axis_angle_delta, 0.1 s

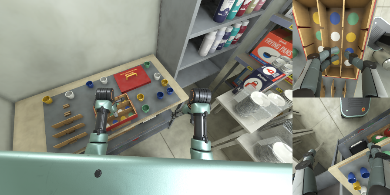R 402 -216 1009, 0 0 -100, 0 100 0, 126, tips 0 -75 146, 12 74 147, -12 74 147. L 440 219 962, 8 4 -100, -87 -48 -8, 13, tips 0 15 145, 12 -15 147, -12 -14 146. Base. Camera 121 3 1677, 52 2 -85, 4 -100 0

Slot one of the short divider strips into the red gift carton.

right thumb: 0.0 0.0 0.0; index: 0.0 0.0 0.0; middle: 0.0 0.0 0.0
left position: 0.0 0.0 1.0; rotation: -0.04 0.97 -0.25 0.1; gripper: 1.2; thumb: 0.0 0.1 0.0; index: 0.0 0.0 0.0; middle: 0.0 0.0 0.0
base: 0.0 0.0 0.0
